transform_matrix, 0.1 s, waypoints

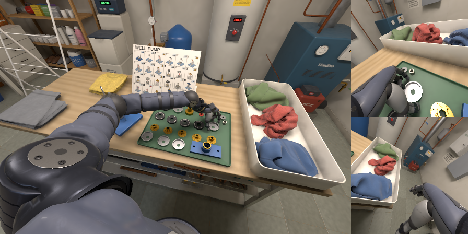R 516 -326 274, 0 0 -100, 100 0 0, 96, tips 15 -12 123, 21 106 124, 4 106 125, -13 107 122, -28 104 102. L 611 157 25, -9 -36 -93, -97 24 0, 45, tips 15 -6 124, 15 -88 125, 6 -43 74, -10 -40 66, -22 -39 60. Base. Head 36 47. Camera 115 46 585, 55 40 -73, 59 -81 0
right matrix: -0.001 1.000 -0.001 0.516 1.000 0.001 0.001 -0.326 0.001 -0.001 -1.000 0.274; gripper: 0.096; thumb: 0.015 -0.012 0.123; index: 0.021 0.106 0.124; middle: 0.004 0.106 0.125; ring: -0.013 0.107 0.122; little: -0.028 0.104 0.102
left matrix: -0.222 -0.971 -0.087 0.611 -0.900 0.239 -0.365 0.157 0.375 -0.003 -0.927 0.025; gripper: 0.045; thumb: 0.015 -0.006 0.124; index: 0.015 -0.088 0.125; middle: 0.006 -0.043 0.074; ring: -0.010 -0.040 0.066; little: -0.022 -0.039 0.060
base: 0.000 0.000 0.000
head: 0.627 0.822

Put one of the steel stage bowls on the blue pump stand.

left matrix: -0.217 -0.972 -0.094 0.612 -0.901 0.236 -0.363 0.156 0.375 0.006 -0.927 0.017; middle: 0.006 -0.043 0.073; ring: -0.010 -0.040 0.065; little: -0.021 -0.039 0.059
base: 0.000 0.000 -0.001
head: 0.626 0.822
